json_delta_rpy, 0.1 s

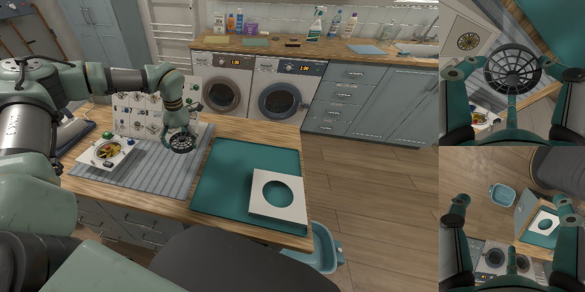R 369 -370 339, 0 0 -100, 0 100 0, 142, tips 0 -82 147, 71 41 147, -71 41 147. L 500 348 107, 0 -1 -100, -13 -99 1, 93, tips 0 57 147, 48 -27 146, -45 -26 147. Base. Head 22 45. Camera 101 30 569, 65 27 -71, 38 -93 0

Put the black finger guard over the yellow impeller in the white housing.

{"left": {"position": {"x": -8.0, "y": 21.3, "z": 6.7}, "rotation": {"roll": 0.1, "pitch": 0.1, "yaw": -1.4}, "grip": 0.55}}
